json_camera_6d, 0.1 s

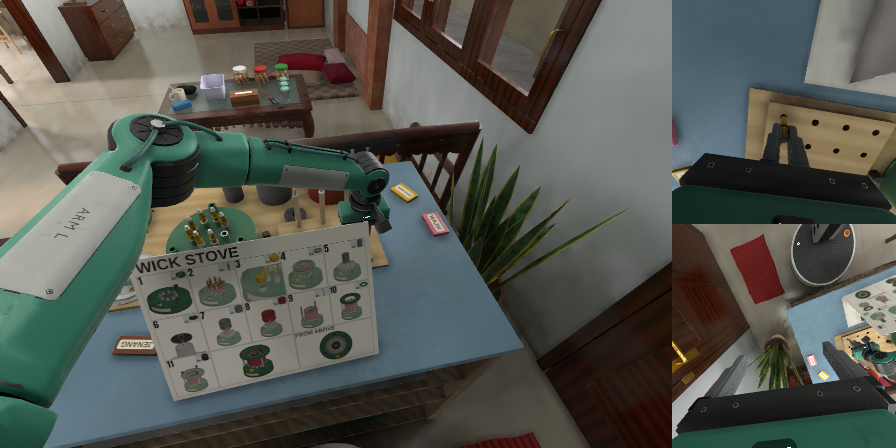R 425 -95 272, 0 68 73, -100 0 0, 110. L 64 38 775, 0 67 74, -98 14 -12, 11. Base. Head 0 47. Camera 678, 0 -68 -73
{"right": {"position": [0.425, -0.095, 0.272], "rotation": [0.001, 0.731, -0.682, -1.000, 0.001, 0.000], "gripper": 0.110}, "left": {"position": [0.064, 0.038, 0.775], "rotation": [0.186, 0.731, -0.657, -0.983, 0.140, -0.123], "gripper": 0.011}, "base": [0.000, 0.000, 0.000], "head": [0.000, 0.819]}

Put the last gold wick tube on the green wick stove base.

{"right": {"position": [0.425, -0.095, 0.272], "rotation": [0.001, 0.732, -0.682, -1.000, 0.001, 0.001], "gripper": 0.110}, "left": {"position": [0.062, 0.015, 0.750], "rotation": [0.186, 0.730, -0.658, -0.983, 0.139, -0.124], "gripper": 0.000}, "base": [0.000, 0.000, 0.000], "head": [-0.002, 0.818]}
